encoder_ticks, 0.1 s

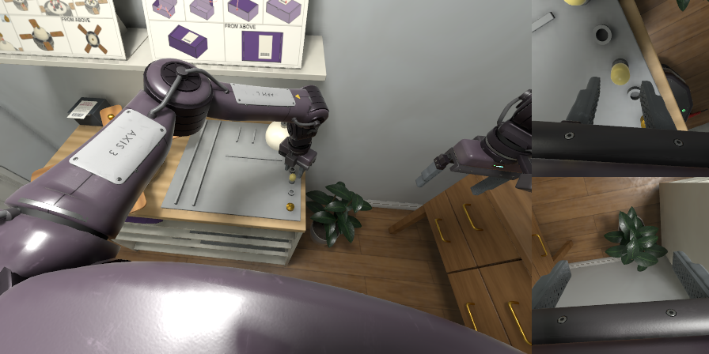R joints 146 61 -145 110 -79 21 129, 434 -359 1092, 0 0 -100, 0 100 0, 110. L joints 90 -2 -117 60 -66 13 -54, 545 -13 903, 0 0 -100, -47 -88 0, 42. Torso joints 798. Base. Head 10 57. Camera 125 10 1496, 53 10 -84, 18 -98 0
3707,2744,398,3305,1152,2284,3517,110,3076,2029,721,2729,1293,2198,1437,42,798,0,0,2048,2165,2696

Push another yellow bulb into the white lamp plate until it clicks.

3706,2744,399,3305,1152,2285,3517,110,3050,2019,708,2703,1311,2192,1428,42,798,0,0,2048,2165,2696
